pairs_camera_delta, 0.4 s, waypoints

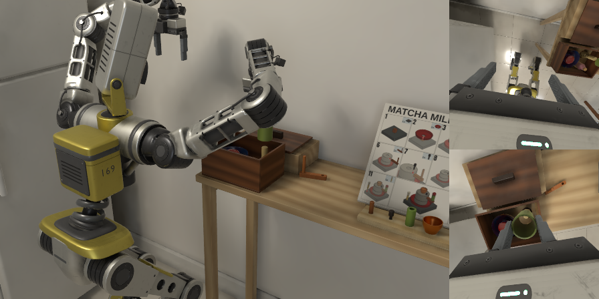R 129 -118 1501, 17 78 60, 81 23 -54, 46. L -182 -323 1640, 1 91 41, 77 25 -58, 110. Base. Camera 733, -1 -91 -41

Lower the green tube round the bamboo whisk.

R: position x=+1 y=+34 z=+17 rotation rx=-0.5 ry=-0.4 rz=-0.3 grip=-10 | L: position x=+0 y=+0 z=+0 | base forward=+0 left=+0 turn_left=+0.0
